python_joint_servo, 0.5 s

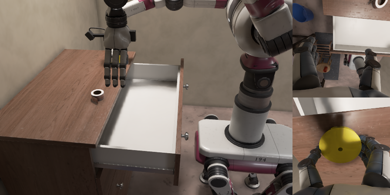R joints 103 6 42 32 135 72 107, 728 -187 176, 0 0 -100, 1 100 0, 100, tips 0 -62 145, 23 52 147, 0 56 146, -23 51 147. L joints 155 -1 -18 89 12 -60 69, 567 343 387, 0 0 -100, 0 -100 0, 126, tips 0 76 145, 23 -74 147, 0 -74 147, -23 -74 147. Torso joints 188. Camera 380 1049 755, 13 -83 -55, -99 -14 -2
right.servo_j([1.796, 0.097, 0.730, 0.561, 2.355, 1.256, 1.869])
right.gripper.move(0.100)
right.move_thumb(0.000, -0.062, 0.145)
right.move_index(0.023, 0.052, 0.147)
right.move_middle(0.000, 0.056, 0.146)
right.move_ring(-0.023, 0.051, 0.147)
left.servo_j([2.700, -0.019, -0.320, 1.551, 0.214, -1.055, 1.202])
left.gripper.move(0.126)
left.move_thumb(0.000, 0.076, 0.145)
left.move_index(0.023, -0.074, 0.147)
left.move_middle(0.000, -0.074, 0.147)
left.move_ring(-0.023, -0.074, 0.147)
torso.move(0.188)

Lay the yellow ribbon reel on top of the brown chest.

right.servo_j([1.796, 0.095, 0.729, 0.562, 2.354, 1.255, 1.872])
right.gripper.move(0.106)
right.move_thumb(0.000, -0.065, 0.145)
right.move_index(0.023, 0.055, 0.146)
right.move_middle(0.000, 0.059, 0.146)
right.move_ring(-0.023, 0.055, 0.146)
left.servo_j([2.699, -0.018, -0.320, 1.550, 0.214, -1.056, 1.202])
